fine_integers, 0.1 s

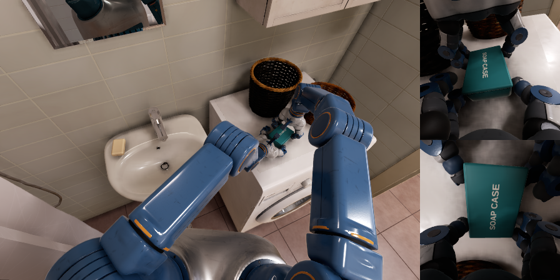R 637 -284 43, 3 3 -100, 68 74 4, 64, tips 0 -40 115, 15 46 117, -16 46 117. L 582 -233 28, 68 -62 -39, -70 -70 -14, 69, tips 0 41 116, 15 -58 117, -16 -44 119. Camera 52 6 777, 56 5 -82, 8 -100 0
63703,-28372,4258,11358,29119,659,6354,0,-4039,11530,1473,4573,11725,-1575,4578,11719,58171,-23301,2769,21588,-10170,15070,6938,0,4103,11596,1522,-5761,11718,-1567,-4429,11868

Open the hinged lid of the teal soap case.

63704,-28407,4260,11329,29081,855,4871,0,-1801,10806,1527,2550,11331,-1522,2583,11329,58155,-23345,2671,21537,-10067,15021,5438,0,2659,11284,1523,-5726,11696,-1525,-2882,11664
